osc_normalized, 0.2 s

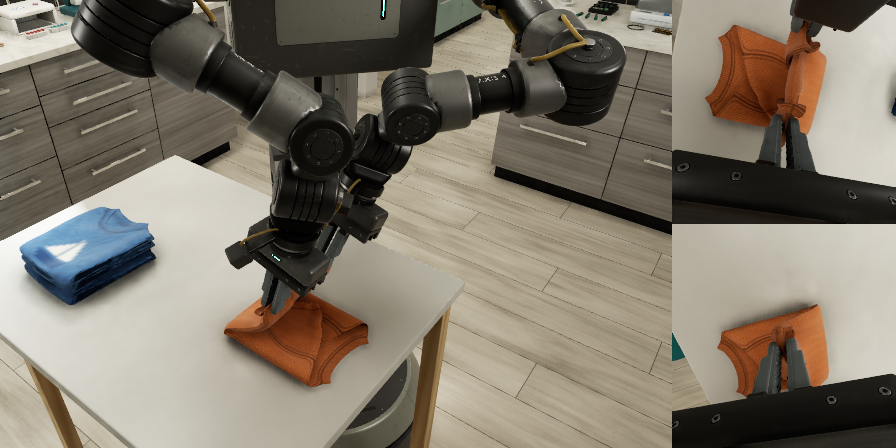R 478 -175 119, -14 -23 -96, -74 -63 26, 8. L 402 -87 122, 7 -44 -90, -73 -64 26, 7. Base. Camera 1109 -223 702, -80 18 -58, 22 98 0

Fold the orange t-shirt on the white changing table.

[0.103, 0.086, -0.121, -0.032, 0.023, -0.005, 0.85, 0.103, 0.091, -0.121, -0.026, 0.031, 0.041, 0.86, 0.000, 0.000, 0.000]
